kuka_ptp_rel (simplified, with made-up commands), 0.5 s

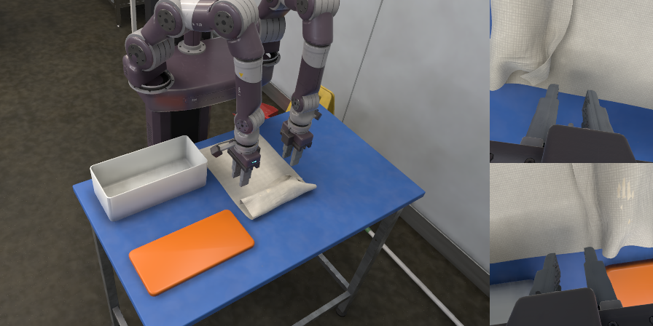R joints -28 37 24 111 1 9 -66, 347 -38 76, -1 0 -100, 100 4 -1, 30. L joints -7 29 34 114 5 3 -86, 341 154 75, 0 0 -100, -100 -4 1, 30. Torso joints 825. Base. Camera 1087 -595 1016, -58 44 -69, 52 85 11

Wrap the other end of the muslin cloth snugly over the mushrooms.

R: PTP_REL {A1 -3.43, A2 -6.17, A3 19.12, A4 -2.88, A5 -1.74, A6 -10.23, A7 6.96}
L: PTP_REL {A1 -5.03, A2 7.85, A3 -0.34, A4 7.02, A5 -5.77, A6 -14.77, A7 8.75}
SET_torso({t1 -2.8})
